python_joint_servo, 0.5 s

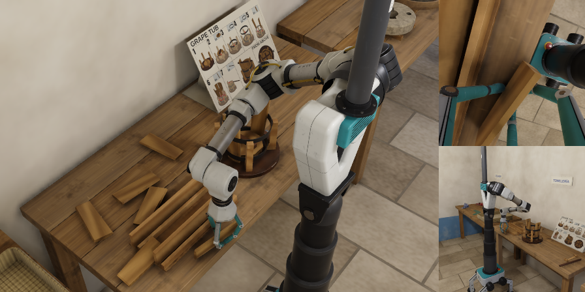R joints 58 8 -106 97 -124 76 107, 254 107 10, -2 0 -100, -99 17 2, 11, tips 0 -20 197, 7 4 195, -6 4 195. Torso joints 522. Base. Camera -389 896 1459, 45 -54 -71, -77 -64 0
arm.servo_j([1.015, 0.140, -1.843, 1.695, -2.163, 1.334, 1.871])
arm.gripper.move(0.011)
arm.move_thumb(0.000, -0.020, 0.197)
arm.move_index(0.007, 0.004, 0.195)
arm.move_middle(-0.006, 0.004, 0.195)
torso.move(0.522)
base.move(0.000, 0.000, 0.000)

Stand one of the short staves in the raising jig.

arm.servo_j([1.019, 0.145, -1.838, 1.682, -2.155, 1.328, 1.852])
arm.gripper.move(0.040)
arm.move_thumb(0.000, -0.029, 0.200)
arm.move_index(0.024, 0.014, 0.200)
arm.move_middle(-0.024, 0.014, 0.200)
